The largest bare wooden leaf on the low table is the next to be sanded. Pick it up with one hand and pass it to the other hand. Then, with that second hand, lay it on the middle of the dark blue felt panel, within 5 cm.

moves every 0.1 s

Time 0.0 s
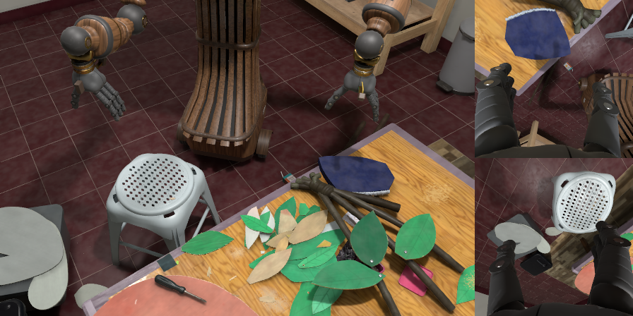C548 R393714496500600500597500477126t500425645i523574647m500574647r477574647e412684575 L591722505500600500403500523126t500576645i523426647m500426647r477426647e624617569

hold
Li500498499r500498499
Li500490495r500490495
Li500486493r500486493
Li500480489r500480489
Li500484491r500484491
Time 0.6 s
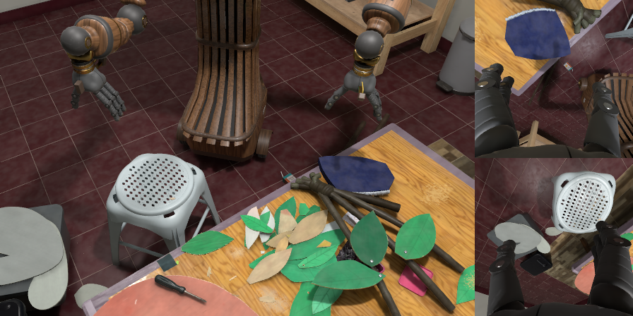C548 R393714496500600500597500477126t500425645i523574647m500574647r477574647e412684575 L591722505500600500403500523126t500576645i523413640m500426647r477413640e624617569

Li500487491r500487491
Li500491492r500491492
hold
Rt500501500i500499500m500499500r500499500 Lt500499500i500496496m500501500r500496496
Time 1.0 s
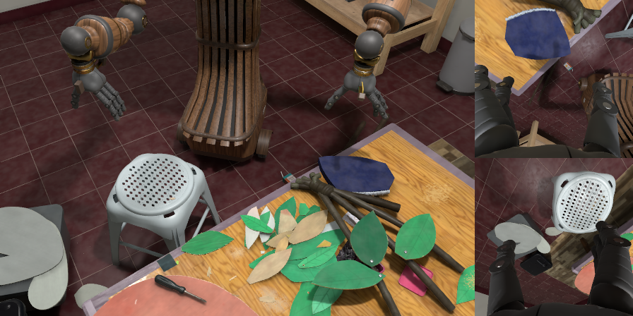C548 R393714496500600500597500477126t500425645i523574647m500574647r477574647e412684575 L591722505500600500403500523126t500576645i523400631m500426647r477400631e624617569

Rt500509500i500491500m500491500r500491500 L500500498500504500500t500491500m500509500
Rt500512500i500488500m500488500r500488500 L498501494500509500500t500488500m500512500
Rt500511500i500489500m500489500r500489500 L495502492501512500500t500489500m500511500
Rt500509499i500490499m500490499r500490499 L495502491501514499500t500491499m500511499
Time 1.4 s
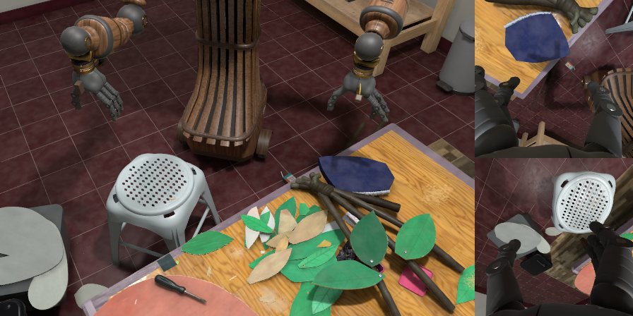C548 R393714496500600500597500477110t500435646i523562647m500562647r477562647e412684575 L590722503500600501406500534111t500565645i523398629m500437647r477398629e622632575

Rt500507499i500489499m500489499r500489499 L493503487501520499500t500492500m500511500
Rt500506500i500489500m500489500r500489500 L490504482501529499500t500493500m500510500
Rt500506500i500488500m500488500r500488500 L488505478501535499500t500494500m500505500
Rt500507500i500487500m500487500r500487500 L488505476501537499500t500493500m500504500
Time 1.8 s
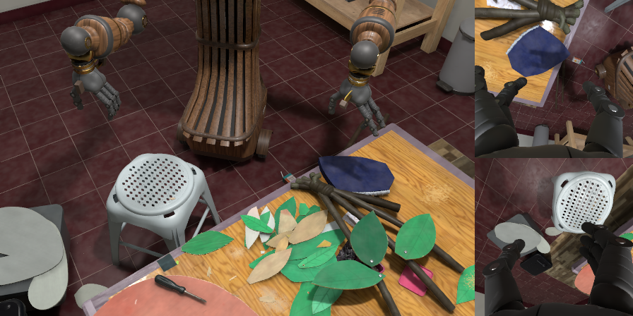C548 R393714496500600500597500477091t500442645i523550647m500550647r477550647e412684575 L587724495502600502427500568092t500558646i523398629m500448647r477398629e612655575

Rt500508500i500488500m500488500r500488500 L488505476501537498500t500501500m500505500
Rt500509500i500488500m500488500r500488500 L488505477501537498500t500493501i500501501m500520499r500501501
Rt500510500i500488500m500488500r500488500 L488505477501538498500t500498499i500499500m500501500r500499500
Rt500510500i500488500m500488500r500488500 L488505477500538497500t500496499m500496500
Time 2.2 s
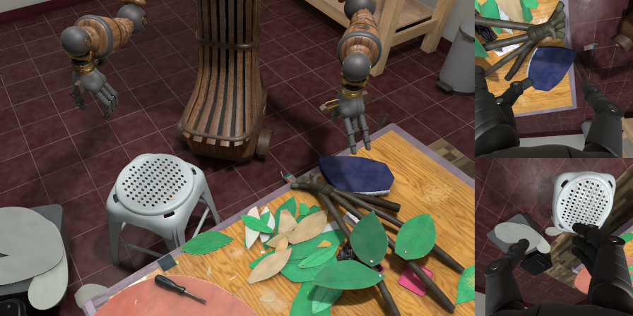C548 R393714496500600500597500477068t500450645i523536647m500536647r477536647e412684575 L581726485505600502475499597076t500553646i523398629m500460646r477398629e597670567

Rt500511500i500489500m500489500r500489500 L488505477500537497500t500498499
Rt500510500i500495500m500495500r500495500 L488504478500537498500
Rt500511500i500496500m500496500r500496500 L488504478500537498500
Rt500512499 L488505477499537497500
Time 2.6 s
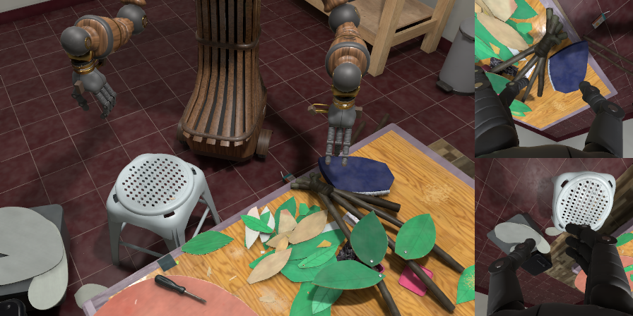C548 R393714496500600500597500477048t500461645i523527647m500527647r477527647e412684575 L576728475509600499530498595084t500552645i523397629m500450647r477397629e584677560

Rt500512499 L489505477498537498500
Rt500504499i500497500m500497500r500497500 L489505478498537498500
Rt500510497i500493498m500493498r500493498 L489505477498537498500
Rt500502500i500499500m500499500r500499500 L488505477499537498500
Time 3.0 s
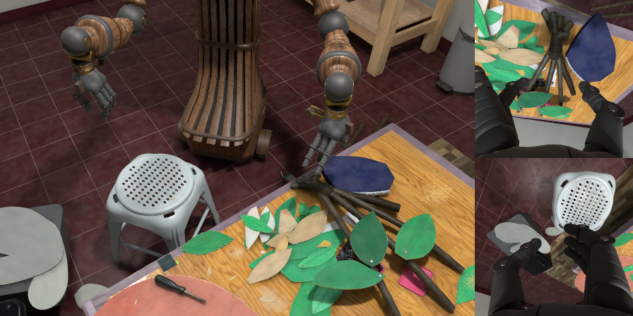C548 R393714496500600500597500477035t500470644i523524646m500524646r477524646e412684575 L571731464509599492576499565084t500552645i523397629m500450647r477397629e576679554

Rt500509498i500497499m500497499r500497499 L488504478498537498500
Rt500500501i500503501m500503501r500503501 L489504478498537499500
L489505477498537499500
Ri500503501m500503501r500503501 L489505477497537499500
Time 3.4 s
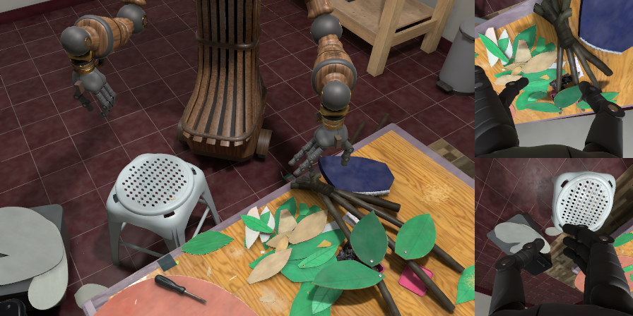C548 R393714496500600500597500477031t500475644i523523646m500523646r477523646e412684575 L566733454504599486599498515084t500552645i523397629m500450647r477397629e569679548

L489505477497537500500
L489504477497537500500
L489504477497537500500
L489505477498537500500
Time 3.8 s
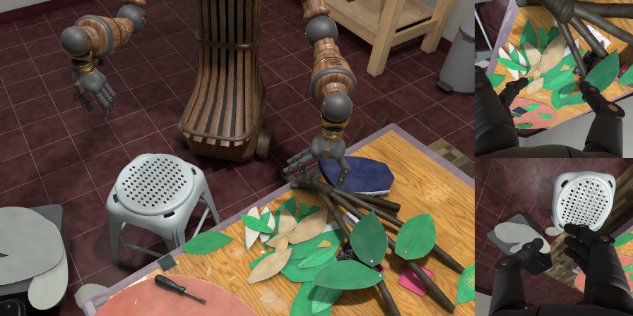C548 R393714496500600500597500477033t500474644i523525647m500525647r477525647e412684575 L561736444495598482592497460084t500552645i523397629m500450647r477397629e564675540

L490504479498533500500
L492503483498528501500
L495502489498519501500
L498500495499508500500
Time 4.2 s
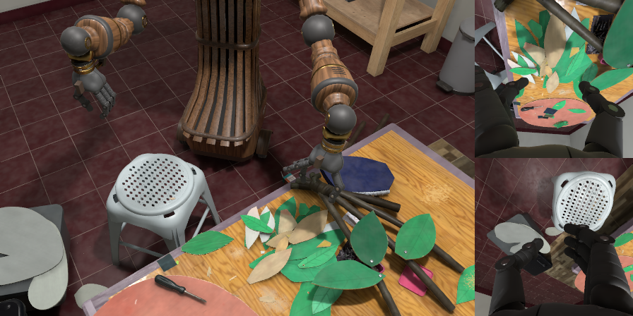C548 R393714496500600500597500477033t500474644i523525647m500525647r477525647e412684575 L557737436487598483568497427084t500552645i523397629m500450647r477397629e560669531

hold
hold
hold
R500501500 L500501501
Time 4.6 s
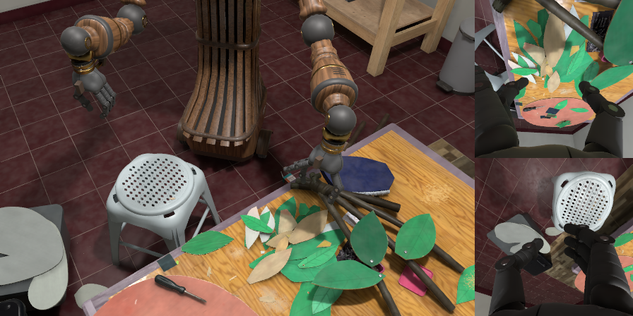C548 R393714496500600500597500477033t500474644i523525647m500525647r477525647e412684575 L557737436487598484567497426084t500552645i523397629m500450647r477397629e560669531

R500506500e500507500 L500507500e500508501
R500514501e500515500 L500514500e500516500
R500520500e500521500 L500520500e500521500
R500525500e500522501 L500524500e499521500
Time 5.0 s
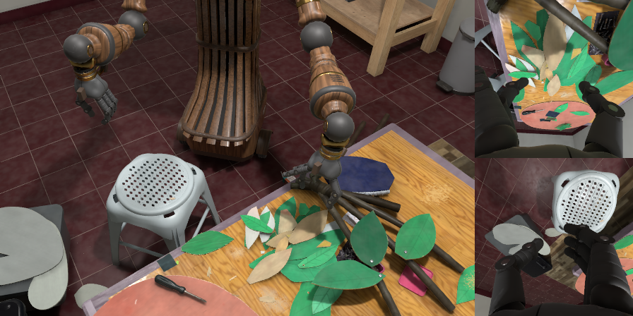C548 R393721496500600500597500477033t500474644i523525647m500525647r477525647e412690575 L557745436487598484567497426084t500552645i523397629m500450647r477397629e560674531

R500526500e500522502 L500526500e499521499
R500522501e500521501 L500522500e499521500
R500520500e500521500 L500519500e500521500
R500521500e500521500 L500520500e500521500
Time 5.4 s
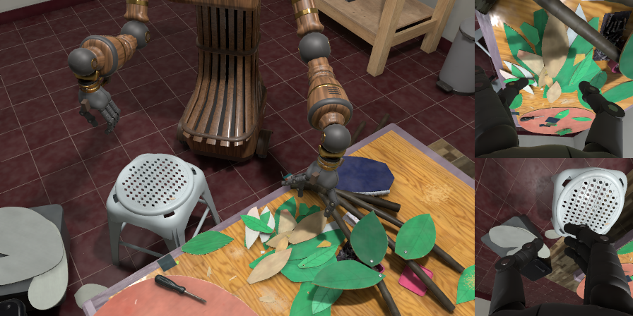C548 R393731496500600500597500477033t500474644i523525647m500525647r477525647e412699575 L557755436487598484567497426084t500552645i523397629m500450647r477397629e559684531

R500520500e500521500 L500521500e500521500
R500520500e500521500 L500521500e500521500
R500519500e500521500 L500520501e501521501
R500519500e500520500 L500519501e501521501
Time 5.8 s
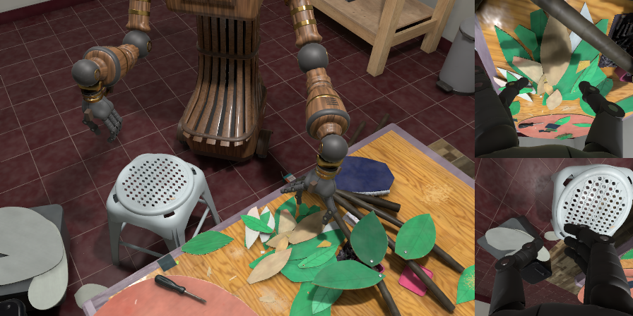C548 R393740496500600500597500477033t500474644i523525647m500525647r477525647e412708575 L557764437487598484567497426084t500552645i523397629m500450647r477397629e559693531

R500519500e500520500 L501519500e501520500
R500517501e500520499 L501516500e501520500
R500510501e500516499 L500510500e502517501
R500503500
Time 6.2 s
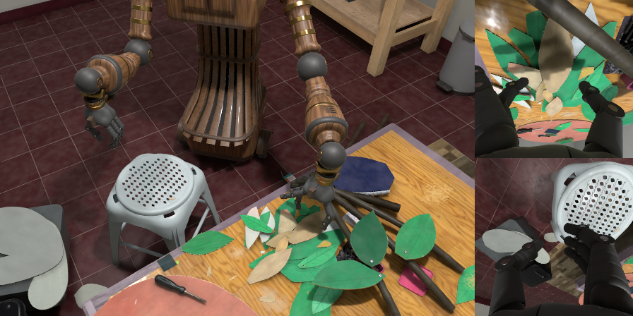C548 R393746496500600500597500477033t500474644i523525647m500525647r477525647e412716575 L557770436487598484567497426084t500552645i523397629m500450647r477397629e560701531

hold
hold
hold
hold
hold
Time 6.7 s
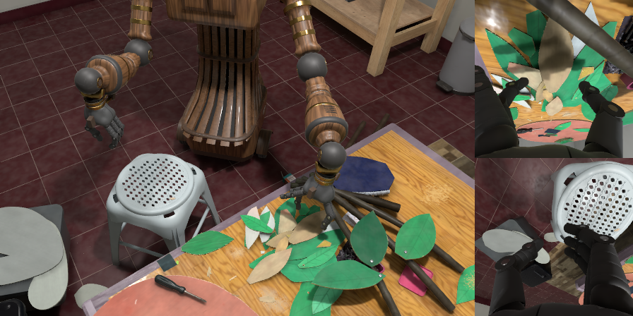C548 R393746496500600500597500477033t500474644i523525647m500525647r477525647e412717575 L557770436487598484567497426084t500552645i523397629m500450647r477397629e560702531

L500502500
L500505500
L500506500
L500506500
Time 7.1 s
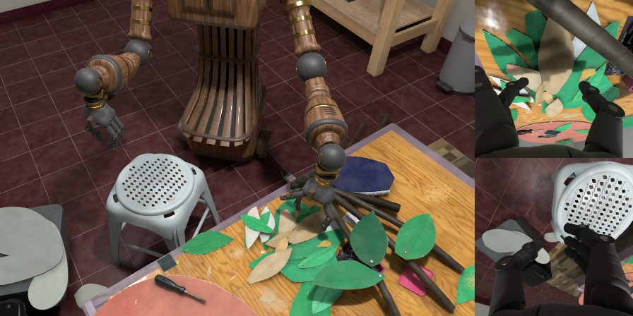C548 R393746496500600500597500477033t500474644i523525647m500525647r477525647e412717575 L557772436487598484567497426084t500552645i523397629m500450647r477397629e559701530

L501505500
L501505500
L501506500500499500500
L500506500
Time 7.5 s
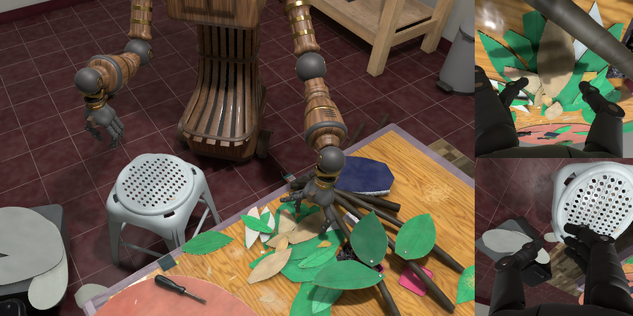C548 R393746496500600500597500477033t500474644i523525647m500525647r477525647e412717575 L557775436487598483568497427084t500552645i523397629m500450647r477397629e559701530

L500505500
L500505500
L501505499
L501505500
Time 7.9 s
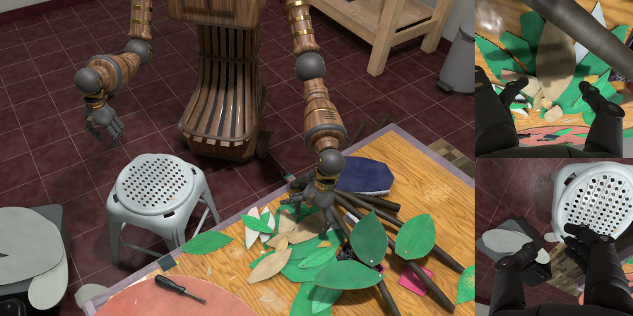C548 R393746496500600500597500477033t500474644i523525647m500525647r477525647e412717575 L557777436487598483568497427084t500552645i523397629m500450647r477397629e558700529

L500505500
L500506500
L500505500
L500505501
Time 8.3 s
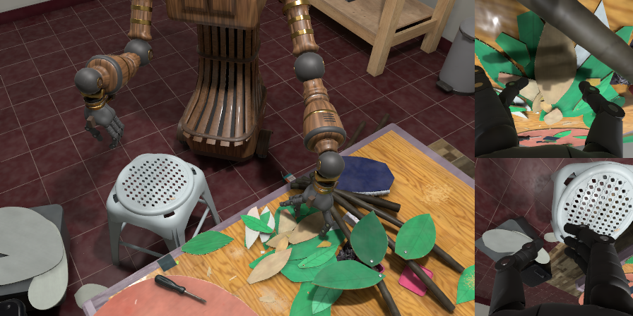C548 R393746496500600500597500477033t500474644i523525647m500525647r477525647e412717575 L557780436487598484568497427084t500552645i523397629m500450647r477397629e557699528

L500505500
L500505499
L499505500
L499505501
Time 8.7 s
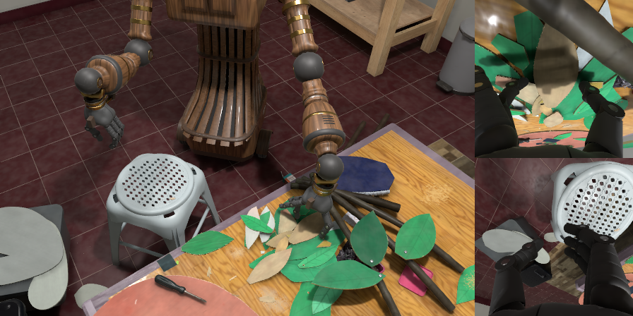C548 R393746496500600500597500477033t500474644i523525647m500525647r477525647e412717575 L557782436487598484568497427084t500552645i523397629m500450647r477397629e556698527

L500506500
L500505500
L500500501
hold
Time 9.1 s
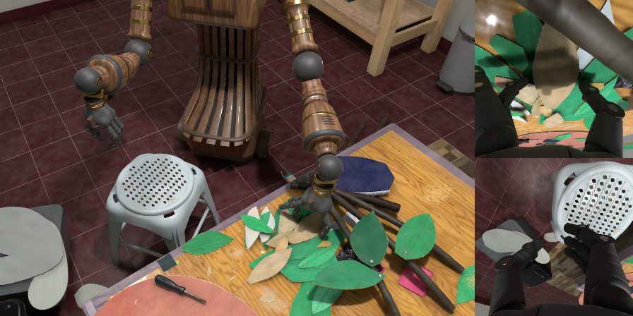C548 R393746496500600500597500477033t500474644i523525647m500525647r477525647e412717575 L557782436487598483568496427084t500552645i523397629m500450647r477397629e556698526

hold
hold
L500500501
hold
Lt500491500m500507500
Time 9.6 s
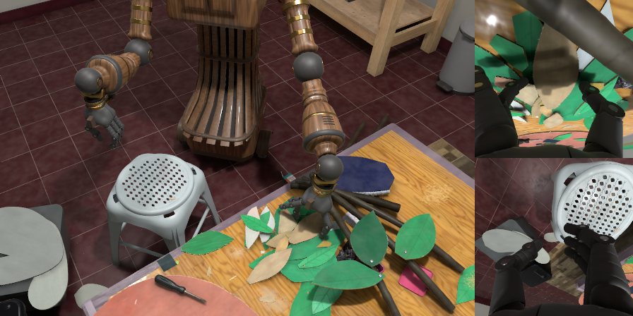C548 R393746496500600500597500477033t500474644i523525647m500525647r477525647e412717575 L557782436487598483568496427084t500552645i523397629m500450647r477397629e556698527

L500500500500499500500t500486500m500512500
Lm500512500
L500500501t500491500m500512500
Lm500512500
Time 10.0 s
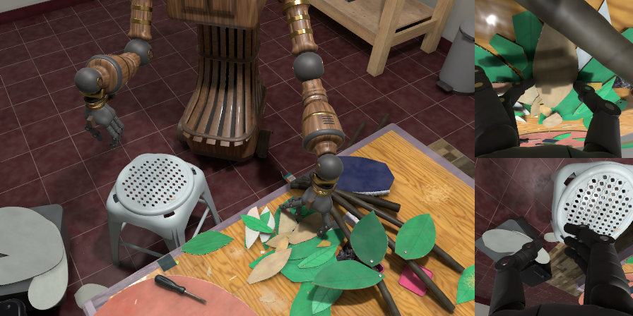C548 R393746496500600500597500477033t500474644i523525647m500525647r477525647e412717575 L558782436487598483568496427062t500542645i523397629m500462647r477397629e556699527

Lt500506500m500502500
Lt500498500i500503502m500510499r500503502
Lt500494499i500506505m500513498r500506505
Lt500494500i500507505m500511499r500507505
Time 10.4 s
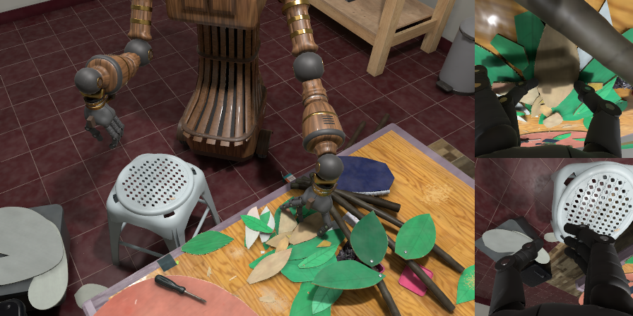C548 R393746496500600500597500477033t500474644i523525647m500525647r477525647e412717575 L557782436487598483568497427056t500542645i523401632m500468646r477401632e556699527

L500500500t500494500i500506505m500509499r500506505
Lt500495500i500506505m500507499r500506505
Li500507505r500507505
hold
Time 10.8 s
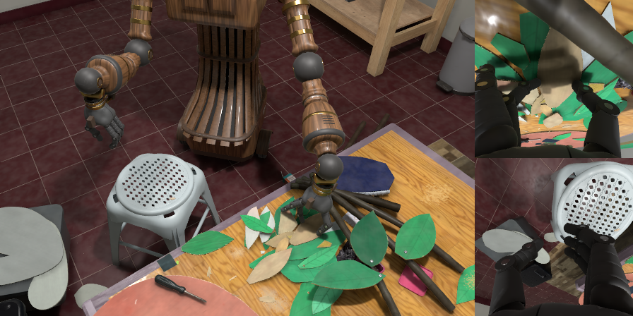C548 R393746496500600500597500477033t500474644i523525647m500525647r477525647e412717575 L557782436487598483568496427051t500540645i523408638m500471646r477408638e556699527

L500500500i500507504r500507504
Li500507504r500507504
Li500507504r500507504
Li500507504r500507504
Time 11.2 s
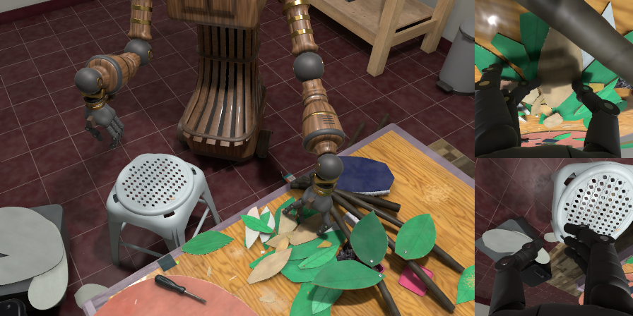C548 R393746496500600500597500477033t500474644i523525647m500525647r477525647e412717575 L557782436487598483568496427051t500540645i523416642m500471646r477416642e556699527

hold
Li500504502r500505502
hold
hold
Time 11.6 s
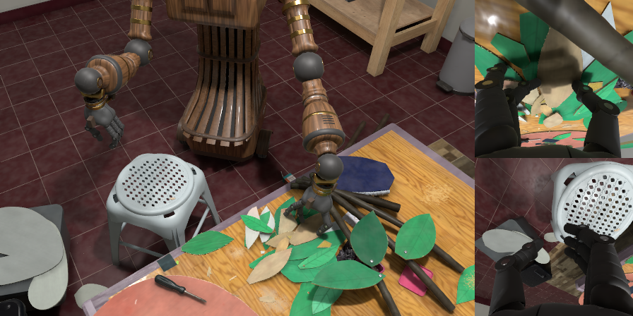C548 R393746496500600500597500477033t500474644i523525647m500525647r477525647e412717575 L557782436487598483568496427051t500540645i523420644m500471646r477422645e556699527

Li500502501
hold
hold
hold
L500499500
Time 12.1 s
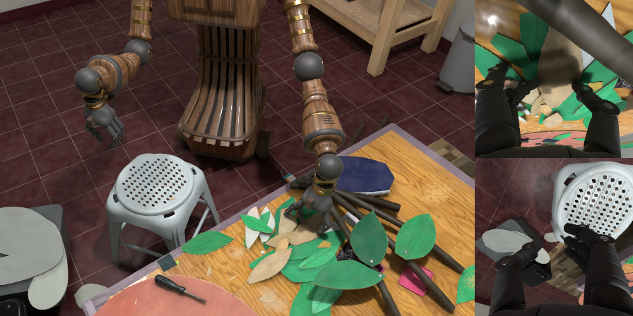C548 R393746496500600500597500477033t500474644i523525647m500525647r477525647e412717575 L557782436487598483568496427051t500540645i523421645m500471646r477422645e556699527

L500496500
L498493499
L495491495
L491490492
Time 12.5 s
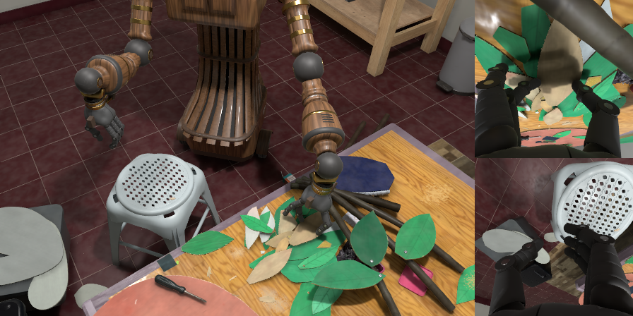C548 R393746496500600500597500477033t500474644i523525647m500525647r477525647e412717575 L556779435487598483569496427051t500540645i523422645m500471646r477422645e556699527

L490485491
L491480491
L492474491
L492473493
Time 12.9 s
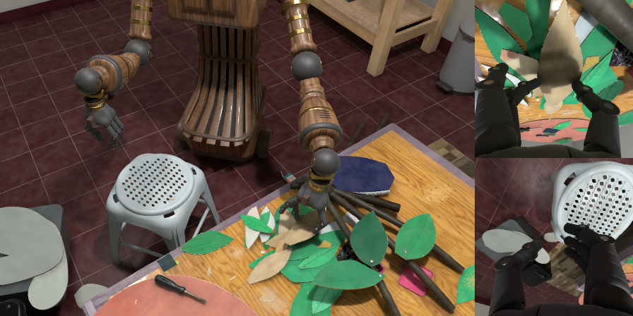C548 R393746496500600500597500477033t500474644i523525647m500525647r477525647e412717575 L552770431487598483568496427051t500540645i523422645m500471646r477422645e554697525

L495482496
hold
hold
hold
R500499500 L500499500
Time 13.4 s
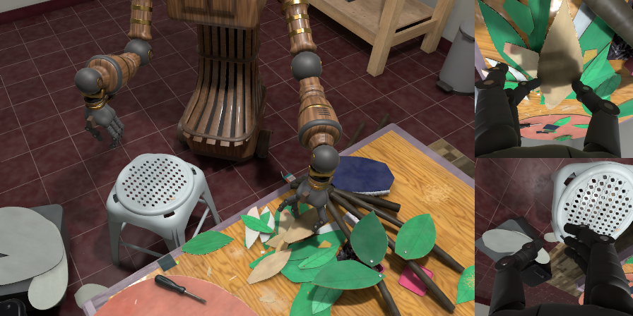C548 R393746496500600500597500477033t500474644i523525647m500525647r477525647e412717575 L551767430487598483569497427051t500540645i523422645m500471646r477422645e554697525

R500495500e500496500 L500495500e500496500
R500489500e500489500 L500489500e500489500
R500481500e500482500 L500481501e500483501
R500475501e500479499 L500475501e501480501
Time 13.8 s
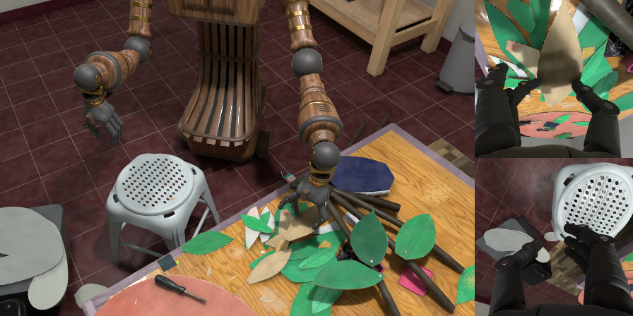C548 R393742496500600500597500477033t500474644i523525647m500525647r477525647e412712574 L551762430487598483568496427051t500540645i523422645m500471646r477422645e554692525

R500474501e500478499 L500474500e501480501
R500477500e500479499 L500476500e501480500
R500479500e500479500 L500479500e500480500
R500480500e500480500 L501481501e500479500
